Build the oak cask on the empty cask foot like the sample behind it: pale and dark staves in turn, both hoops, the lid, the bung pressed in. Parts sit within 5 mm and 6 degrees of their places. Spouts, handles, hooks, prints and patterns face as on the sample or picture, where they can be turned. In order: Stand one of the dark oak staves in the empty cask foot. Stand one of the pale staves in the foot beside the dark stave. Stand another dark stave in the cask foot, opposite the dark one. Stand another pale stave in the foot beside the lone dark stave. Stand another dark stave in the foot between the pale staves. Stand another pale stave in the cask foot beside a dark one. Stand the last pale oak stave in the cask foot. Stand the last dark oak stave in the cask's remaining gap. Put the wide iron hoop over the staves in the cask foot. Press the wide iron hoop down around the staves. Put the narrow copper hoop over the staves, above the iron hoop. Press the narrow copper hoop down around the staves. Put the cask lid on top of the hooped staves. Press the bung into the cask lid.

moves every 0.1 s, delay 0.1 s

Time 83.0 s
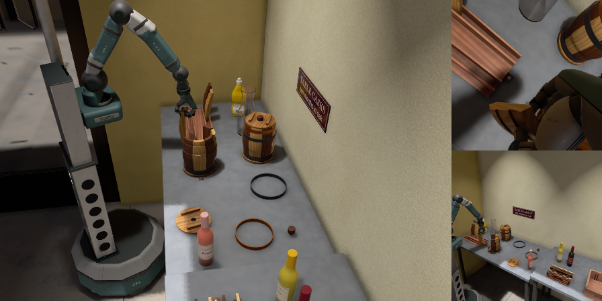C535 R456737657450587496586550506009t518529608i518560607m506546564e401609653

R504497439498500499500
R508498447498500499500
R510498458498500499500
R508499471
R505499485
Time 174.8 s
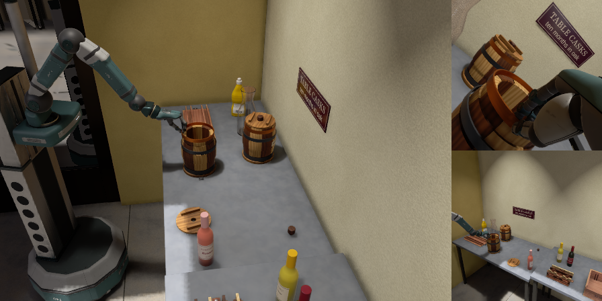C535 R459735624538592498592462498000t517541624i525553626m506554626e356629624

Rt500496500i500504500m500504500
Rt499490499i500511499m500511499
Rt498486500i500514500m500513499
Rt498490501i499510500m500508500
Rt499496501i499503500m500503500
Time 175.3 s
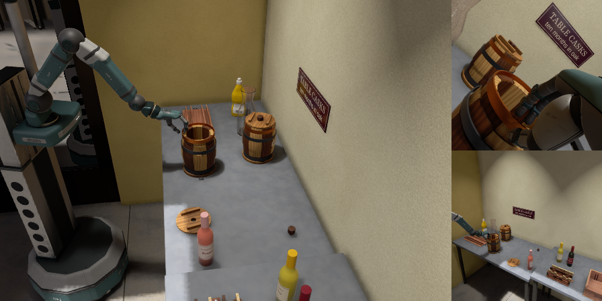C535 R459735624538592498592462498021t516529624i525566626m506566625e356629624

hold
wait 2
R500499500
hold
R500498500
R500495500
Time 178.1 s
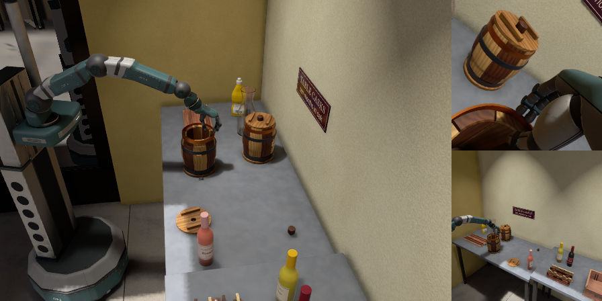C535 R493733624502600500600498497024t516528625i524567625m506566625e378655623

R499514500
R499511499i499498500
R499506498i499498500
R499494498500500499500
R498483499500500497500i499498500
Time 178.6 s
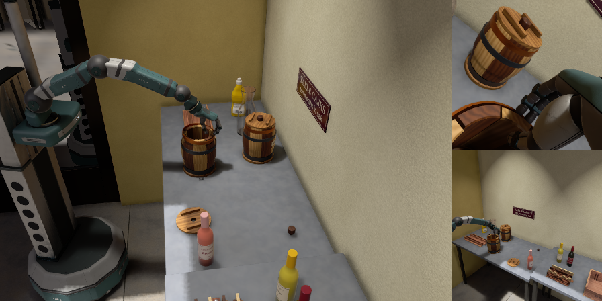C535 R493737624503600500600497497024t516528625i524567626m506566625e379656623

R491475499500500493500
R481475500500500491500i500501500
R465483500499500489500
R451492501499500487500
R443497501500500486500
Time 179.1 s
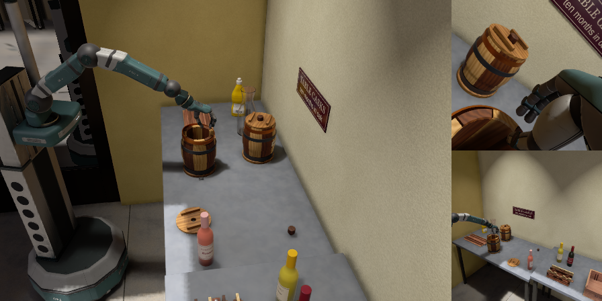C535 R485727624516599499599484497024t516528625i523566625m506567625e369642623

R442499501500500486500
R449502501500500488500
R457505501500500490500
R468511501500500493500
R477515501500500495500
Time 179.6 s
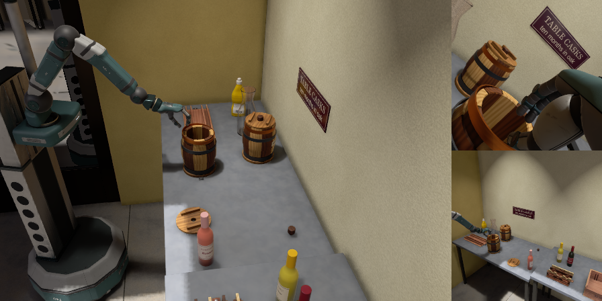C535 R459726624539592499592461497024t516528625i523567625m506567625e351626624

R488518500
R496519500
R500518500500500500500
R500515500
R500513500
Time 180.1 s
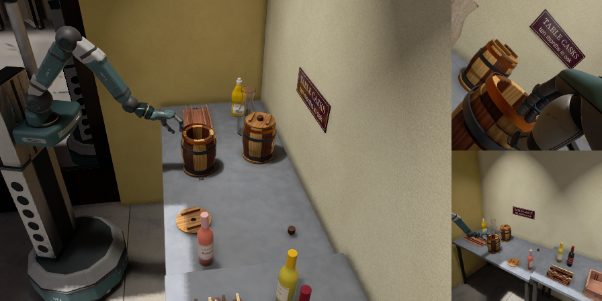C535 R453735624544590499590456497024t516528625i523567625m506567625e354628624

R500512500
R500511500
R501508500
R501497500
R502484500
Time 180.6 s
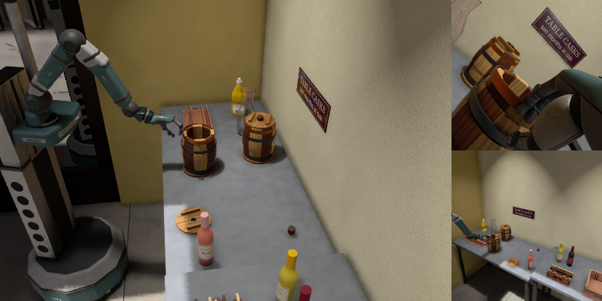C535 R453739624545589499589455497023t516528625i523567625m506565625e357630623

R505474501
R507471501
R512479500
R517489500
R512497500
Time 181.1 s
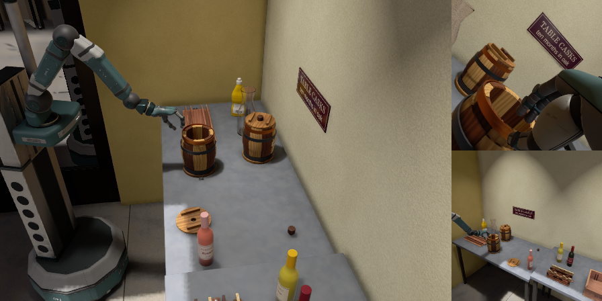C535 R456728624544590499590456497024t516528625i523567625m506567625e351626624

hold
R500499500
hold
R500502500499500499500
R495509501499500493500
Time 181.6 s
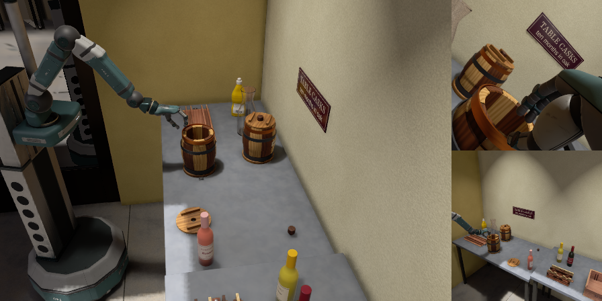C535 R459728624544590499590456497024t516528625i523567625m506567625e352626624

R489515502499500486500
R487519503500500484500
R489518503500500487500
R492515502500500492500
R496512501
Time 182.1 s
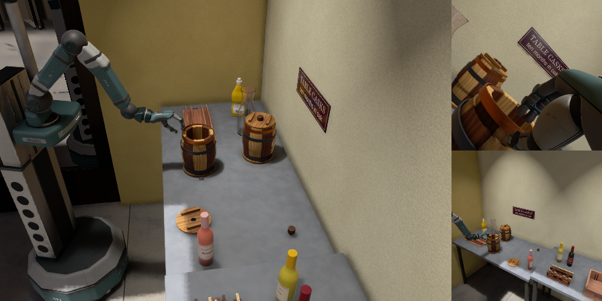C535 R455734625561580499579439498024t516528625i523567625m506567625e359632624

R498510500
R498509500
R498509500m500499500
R498510500i500499500m500498500
R499510500
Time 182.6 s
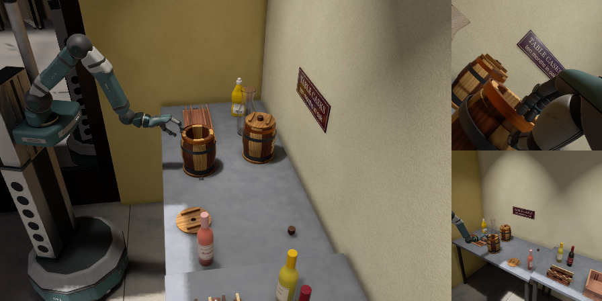C535 R453739625563577499577437498025t516528625i523567626m506568625e363635624

R498510500
R499510499i500495499m500495499
Rm500494498
Ri499491499m500493498
Ri499490498m500492498
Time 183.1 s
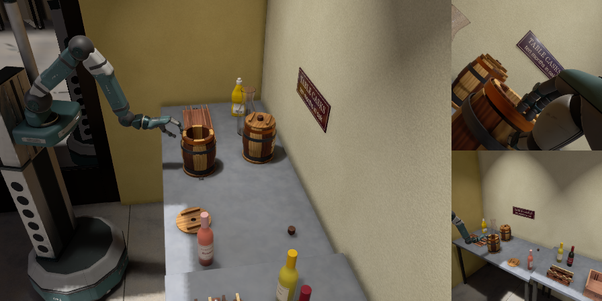C535 R453740625565576499576435498029t516528625i525572626m506570627e364637624

Ri498488498m500492498
R500508500i498488497m500491497
R499509500499500503500i498487497
R498511499i498486497m500491497
R498512499i498486497m500491497
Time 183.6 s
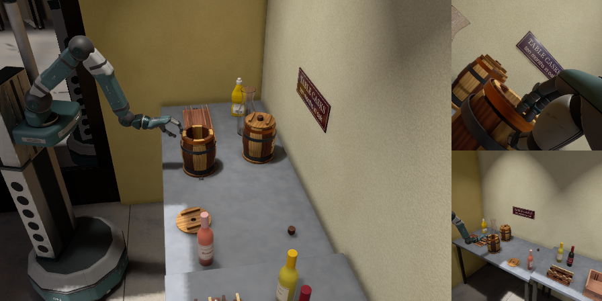C535 R453740626565576499576435498027t516528625i525571626m507568626e364637624

Ri498485497
Ri497484496m499491496
Ri497483496m499490496
Ri497482496
R499512499i498481495m500490496
R499511499m500490495
R501507499i497480494m500490495
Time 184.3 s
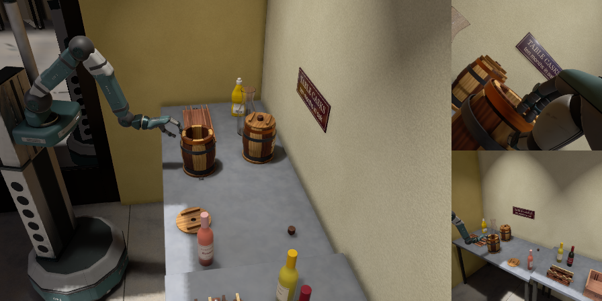C535 R453740626566575499575434498027t516528625i524571626m506568626e365637624

R502501499i497479494m500490495
R502496499500500505500i497480494
R504489498500500505500i499493498m500501501
R508479497500500509500i502511504m500507504
R511475497500500513500i502514505m500508504
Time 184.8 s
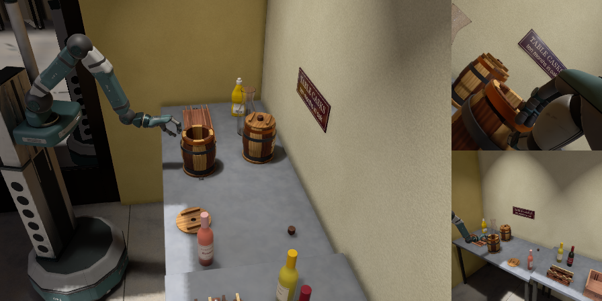C535 R454738625562578499578438498012t516528625i521551621m506559621e361634624

R514476497500500514500i502511503
R514480497501501513500
R509488497501501509500i500503500
Ri500501500
hold
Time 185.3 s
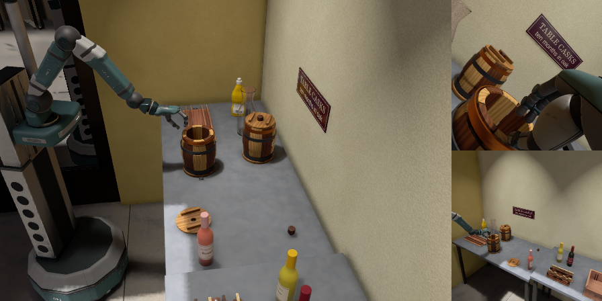C535 R459728624544590499590456497023t516528625i524566625m506566625e352627624

hold
Rt499498500i500504500m500501500
Rt499483502i501520500m500511501
Rt499461498i500540496m500530499
Rt500447487i498553485m499547492
Rt499455483i497539485m498549484
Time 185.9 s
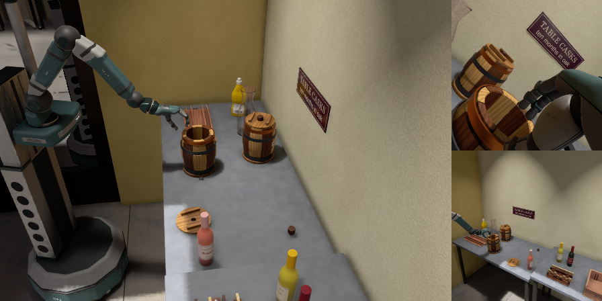C535 R459728624544590499590456497056t515511626i524586625m506578626e352626624

Rt500472483i497522488
Rt500487490i499511492
Rt501495495m499507495
hold
R504499500500500503500t500501500i500499501m500499500
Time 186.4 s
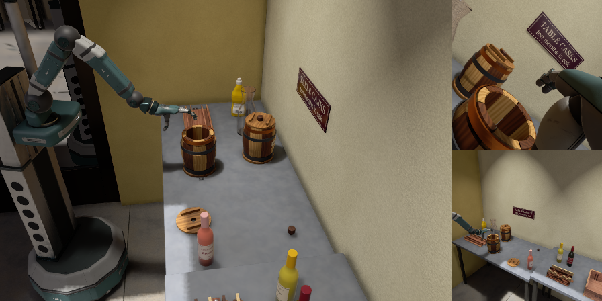C535 R459728624544590499590456497096t515464607i521629608m504628610e352626624

R511498500500500509500t500508506i499493505m500495503
R516497501500500514500t500503502i500498501m500499500
R519497501500500516500t500510507i499493504m500497502
R521499500501500516500t500499499i500500501m500501500
R524504500501500516500t500506504i500495503m500497502
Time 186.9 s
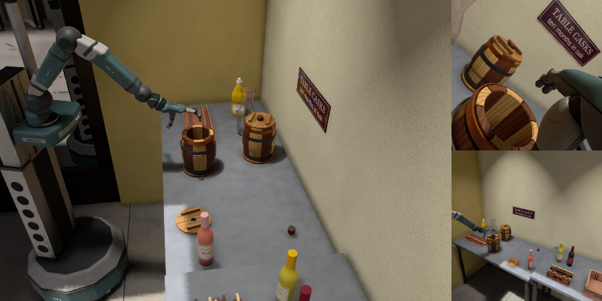C535 R464727624528596499596472497096t515469611i521625610m504627610e354628624

R525510500500500514500t500498499i500502499m500501500
R524516500500499511500t500497499i500502499
R520518500500500508500t500495497m500501500
R516516500500500505500
R510510500500500503500
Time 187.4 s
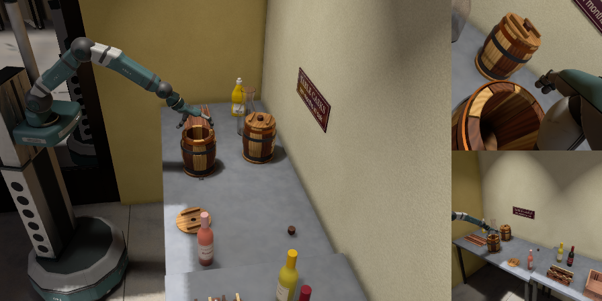C535 R475733624504600500600496497096t515469611i521625611m504626611e367639624

R504505500
R501501500
hold
hold
hold
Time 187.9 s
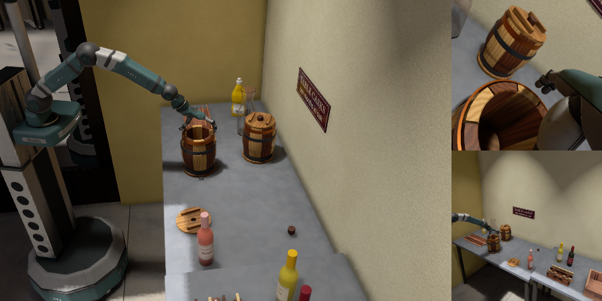C535 R478736625501600500600499497096t515468610i521625611m504626612e370643624

R499504501
R498508501500500501500
R499510501
R500508501500500502500
R499506500500500502500
R499506500500500502500
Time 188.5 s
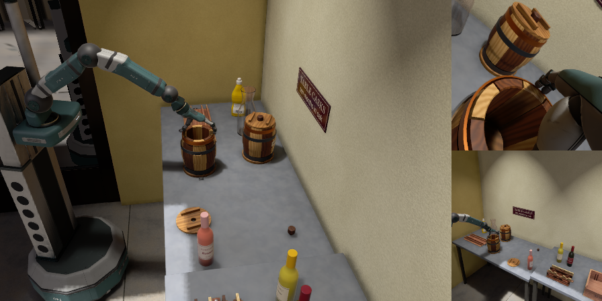C535 R478739625500600500600500498096t515468610i521625611m504626612e371645624

R499507500500500503500
R499508500
R499507499500500503500m500497502
hold
R498505499i500497502m499495503
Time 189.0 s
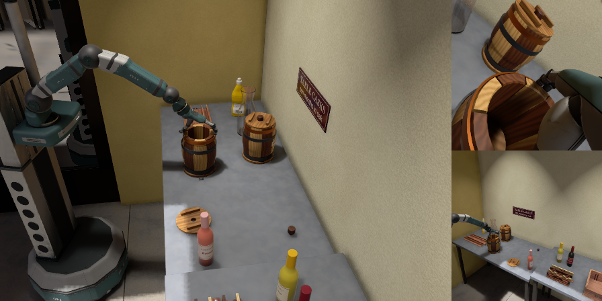C535 R478740625498600500600502498096t515468610i521628609m505630610e372646624

Rm499494504
hold
R496506499i500496502m499493504
R495506499m499493504
R494506499i499496502m499492504
R494506500i499497502
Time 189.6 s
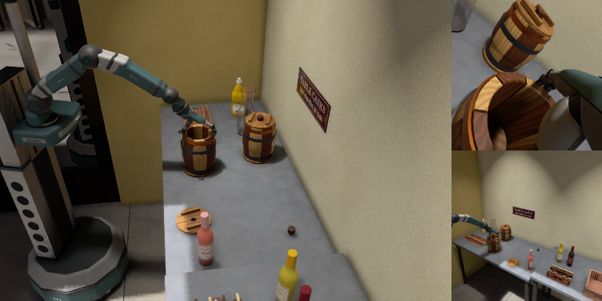C535 R477741625498600500600502498096t515467610i521626610m504628611e372645624

R495507500m499493504
R495507500
R496507500m500491504
hold
Rm500490505
Ri501497503m500489505
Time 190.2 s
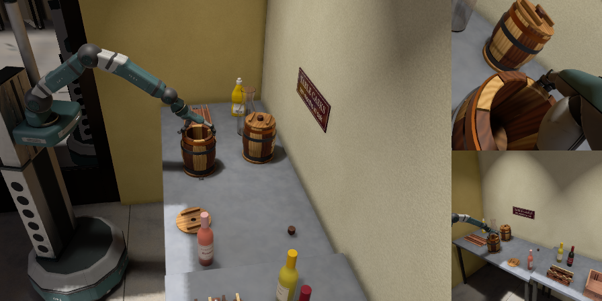C535 R476741625499600500600501498096t515467610i521626610m504629611e371645624

hold
R498504500m500488505
R500500500t500501501
R502497500500501502500i500497501m500488505
R502495500500501501500m500488504
R502491500500500499500i500500499
R501486500500500498500i500502499m500493502
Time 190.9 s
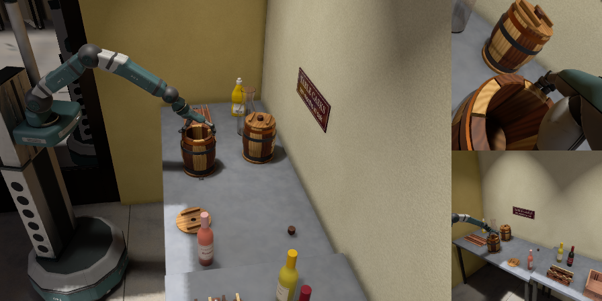C535 R477740625498600500600502498096t515467610i521622613m504623614e371645624

R500483500500500497500i500503499m500497501
R500483500i500503499m500504499
R500489499i500501499m500509497
hold
R500500500m500505497
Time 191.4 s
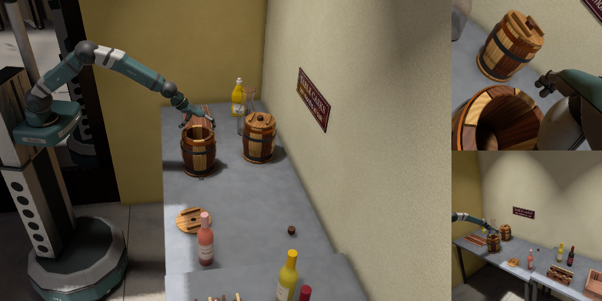C535 R478733625502600500600498498096t515468610i521626611m504621614e369642624

hold
R499499500500500499500
R494496500500500495500
R488492500500500490500
R484488500500500487500t500499500
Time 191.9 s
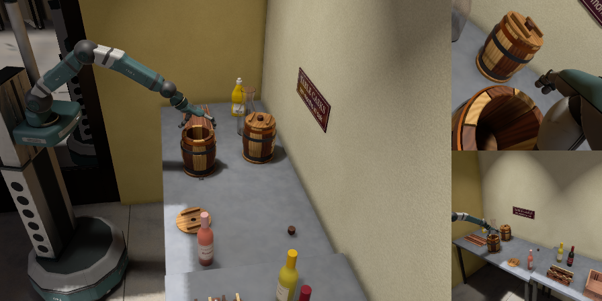C535 R477732625504600500600496498096t515468610i521625611m504626611e367640624

R482487500500500486500
R484489500500500487500
R486491501500500489500
R492495501500500493500
R497498500
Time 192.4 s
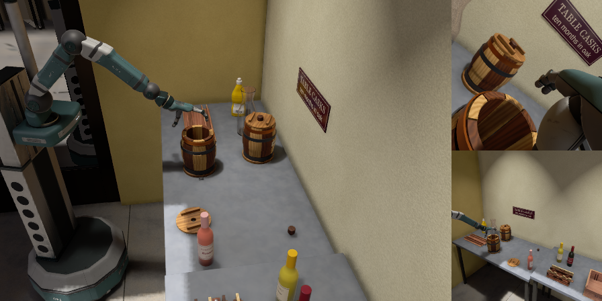C535 R470726625527596500596473497096t515467611i521625611m504626611e357630624

hold
hold
R500500500
Rt500502501i500498502m501499501
Rt500508506i501492508m501495505
Rt501514510i502487511m502488510
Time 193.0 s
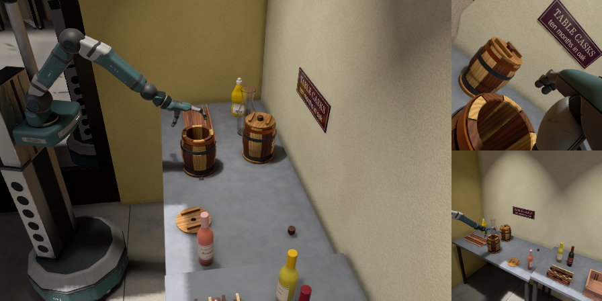C535 R469725625530596500595470497096t515467611i521625611m504626612e356630624

Rt500517511i502485510m502483512
Rt500514507i501487507m502485509
hold
hold
hold
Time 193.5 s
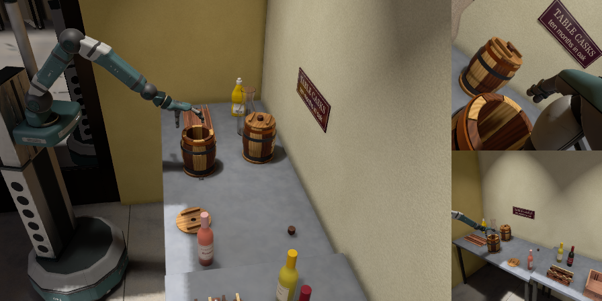C535 R469725625530596500596470497096t515487623i523607624m507607625e356630624

R500502500t500506501i500491501m500494500
R500504500t500512501m500488500
R500505500t500508501i501492501
R500504500t500506500i501495500m500495500
R500504500t500504500
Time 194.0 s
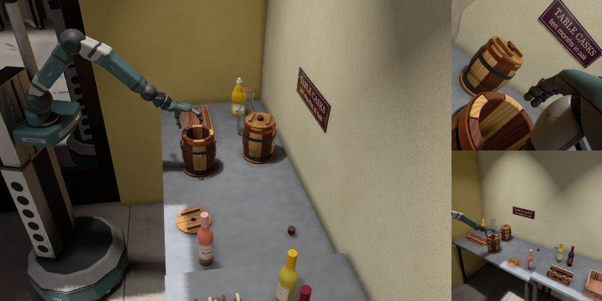C535 R469727625530596500595470497084t515497624i523598625m507596625e357630624

R500504500t500509501i500494501m500497500
R500505500t499500500i499500500m500499500
R500505500t500498500i500501500
hold
Rt500498500
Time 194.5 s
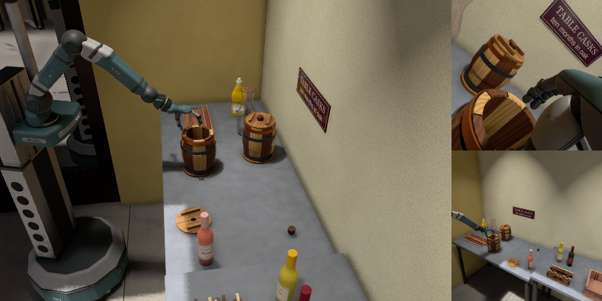C535 R469729625529596500596471497077t515501625i524593626m507594625e358631624

hold
hold
R500504499
R500508499
R500509500
R500507500
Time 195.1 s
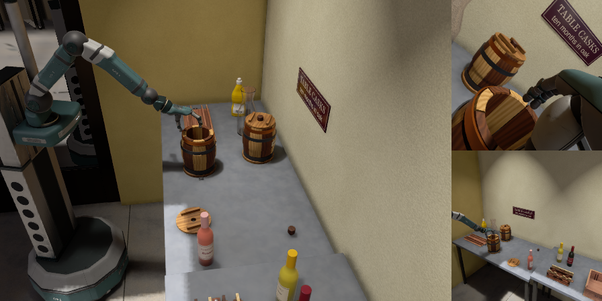C535 R469731625530596499595470497080t515499625i524594625m507594625e359632624

R500507500
R500507500
R501508500
R501507500
hold
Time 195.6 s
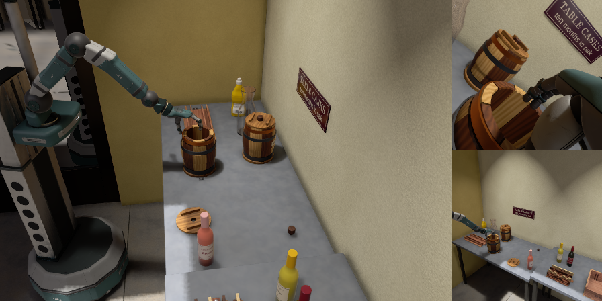C535 R469735625529596500596471497081t515498624i524594625m507594625e361633624

Rt500502500
hold
hold
R498497500t500502500
R496493500
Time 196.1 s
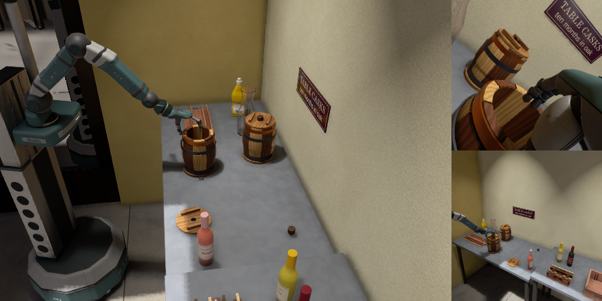C535 R469735625529596500596471497080t515498624i524594625m507594625e361634624

R496488500t500502500
R499486500t500501500
R504491500t500499500
R507496499
R505502499
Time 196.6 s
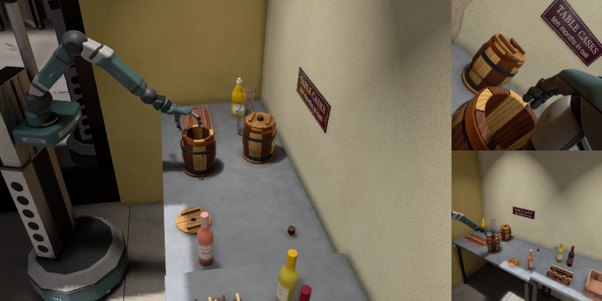C535 R469730625530596500596470497079t515500624i524594625m507594625e359631624

R502504500
R500505500
R499505500
R498505500
R498505500
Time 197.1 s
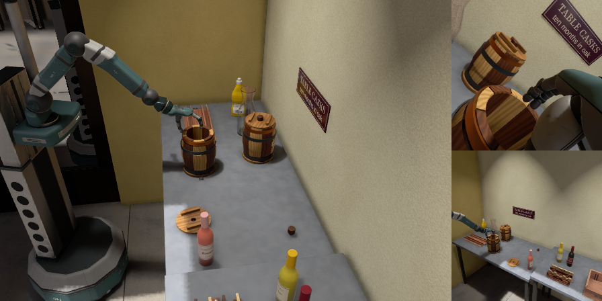C535 R470732625530596500595470497080t515499624i524594625m507594625e360633624

R499506500
R501507500
R501506500
R500504500
R500503500t500502501
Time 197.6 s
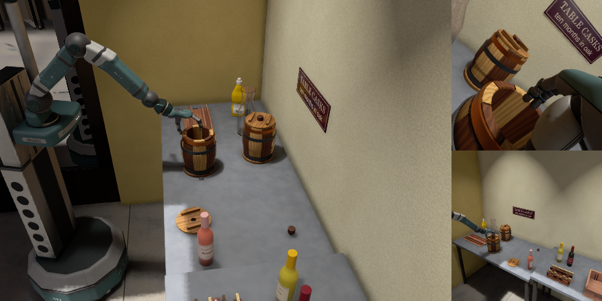C535 R469735625529596500596471497081t515498624i524594625m507594625e361634624

hold
hold
Rt501503500
R500500500
R495497500
R490492501500500498500t500501500i500494500m500494500
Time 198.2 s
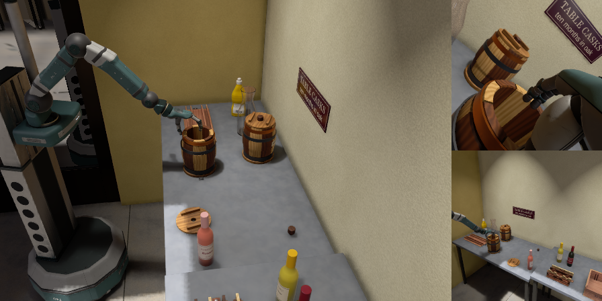C535 R469735625529596500596471497080t515499624i524594625m507594625e361634624

R485485501499500493500t500499500i500488500m500488500
R483482501499500488500i500488500m500488500
R481487500499500485500i500488500m500488500
R480497499500500483500t500504500i500499500m500499500
R479509498500501482500t500517501i499496500m500496499
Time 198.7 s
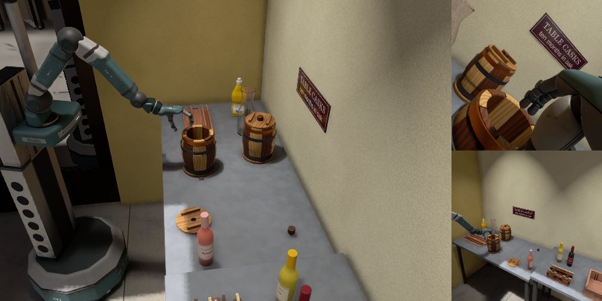C535 R461728626546589499589454498065t515499624i524579626m507579625e355628624

R479517497500501482500t500510500i500495500m500495500
R482519497499501485500t500510500i500495500m500495500
R487518498499500488500t500509499i500497500m500497500
R492516500500500492500i500495499m500496499
R495514500500500495500t501520497i499489498m499489497
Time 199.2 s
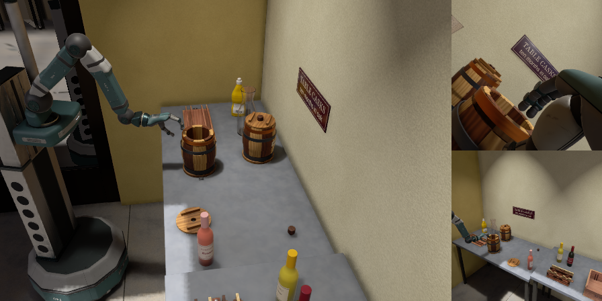C535 R453736624568573498573432498044t515516624i524575626m507575625e362634623

R498509500500500497500t500503500i500498500m500499500
Rt500498500i500504500m500503501
Ri501506501
Rm500503501
hold
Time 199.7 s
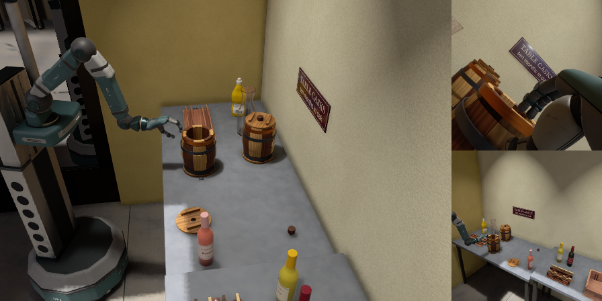C535 R452739624571571498571429498039t515520624i524574625m506574625e366638623

R501502500
R502505500
R501506500
R500505500
R499505500
R499506500
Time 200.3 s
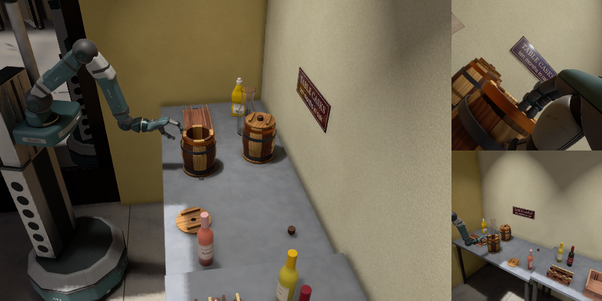C535 R453740624571571498570429498040t515519624i524574625m506575625e367640623

R500507500m500498500
R500508499i499500500
R500508499m500495499
R500508500
Rm500496499
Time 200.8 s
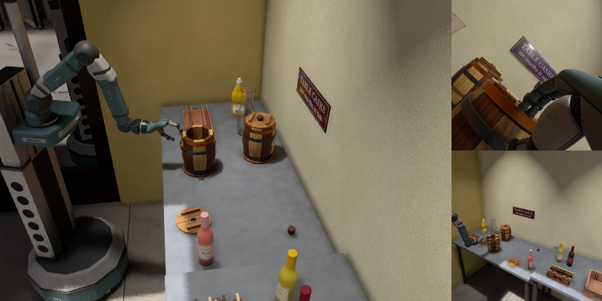C535 R452742624571570498570428498041t515519624i523574625m506576625e369642623

hold
hold
R499498500m500495499
R498492500500500503500i501500500
R500482499500500506500m500495499
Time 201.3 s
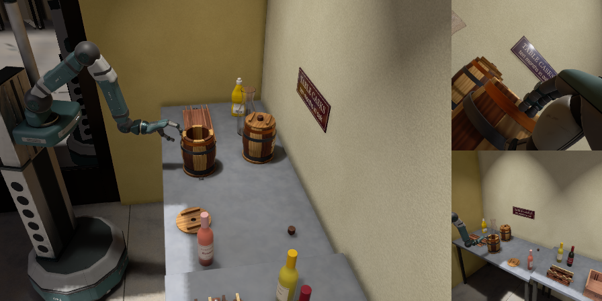C535 R452743624571570498570429498041t515519624i523574625m507576625e369642623

R503474499500500509500m500499500
R510473499500500513500m500502501
R516477499501500517500m500503501
R518479499501500518500
R516482499501500516500
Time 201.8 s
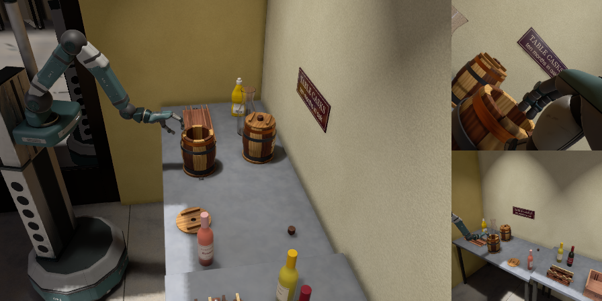C535 R455732624557582498582443497039t515519624i524574625m507573625e356630624

R509489500500500509500
R503497500500500503500
hold
hold
B500500499
B502500492
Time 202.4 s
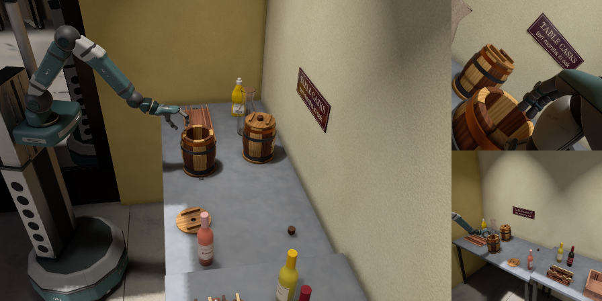C535 R459728624544590499590456497040t515519624i524574625m507574625e352627624

B504500479
R501500499 B507500464
R501500498 B510500450
R500500498 B513499439
B514499431
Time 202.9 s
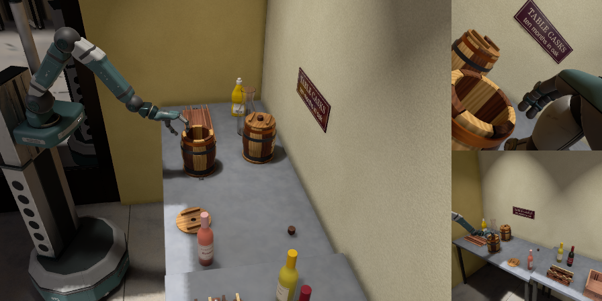C535 R460728608544590494589456489040t515519624i524574625m507574625e354627617

R500500499 B515499427
B515499425
B515499426
B514499431
B512499440
